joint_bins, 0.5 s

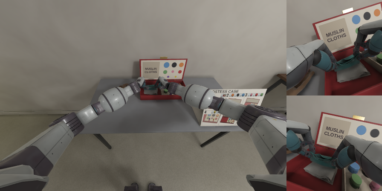R joints 64 42 -77 86 9 -25 87, 836 -128 93, 35 40 -85, 92 0 38, 0, tips 21 45 154, 25 66 155, 9 56 79. L joints 55 26 -62 85 4 -43 74, 832 -15 91, 36 -31 -88, -93 -2 -37, 0, tips 21 -47 155, 25 -67 156, 9 -56 78. Torso joints 554. Base. Head 0 48. Camera 126 0 733, 67 0 -74, 0 -100 0

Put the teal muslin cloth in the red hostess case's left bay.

139 131 111 132 148 123 127 0 128 128 128 128 128 128 128 128 128 130 130 125 131 147 119 122 0 128 128 128 128 128 128 128 128 128 128 128 128 128 128 128
